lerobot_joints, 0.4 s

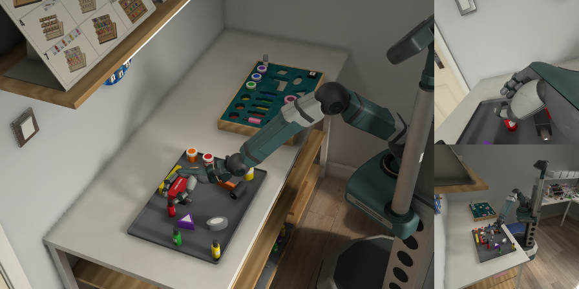R joints -58 44 89 -27 65, 436 674 85, -9 88 -47, 97 19 16, 24, tips 15 28 124, 21 66 125, 4 69 125. Torso joints 470. Base. Camera -615 1258 1338, 60 -45 -66, -63 -77 -6
{"j1.pos": -58.1, "j2.pos": 44.4, "j3.pos": 89.1, "j4.pos": -27.4, "j5.pos": 64.6, "grip.pos": 25, "thumb_x.pos": 15.5, "thumb_y.pos": 28.3, "thumb_z.pos": 123.9, "index_x.pos": 20.7, "index_y.pos": 66.2, "index_z.pos": 125.2, "middle_x.pos": 4.1, "middle_y.pos": 68.7, "middle_z.pos": 125.1, "t1.pos": 470.0, "forward.pos": 0.0, "left.pos": 0.0, "turn_left.pos": 0.0}

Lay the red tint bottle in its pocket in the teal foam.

{"j1.pos": -58.1, "j2.pos": 46.2, "j3.pos": 89.0, "j4.pos": -28.9, "j5.pos": 64.6, "grip.pos": 12, "thumb_x.pos": 15.3, "thumb_y.pos": 33.0, "thumb_z.pos": 124.1, "index_x.pos": 20.6, "index_y.pos": 57.8, "index_z.pos": 125.5, "middle_x.pos": 4.1, "middle_y.pos": 60.2, "middle_z.pos": 125.1, "t1.pos": 470.0, "forward.pos": 0.0, "left.pos": 0.0, "turn_left.pos": 0.0}
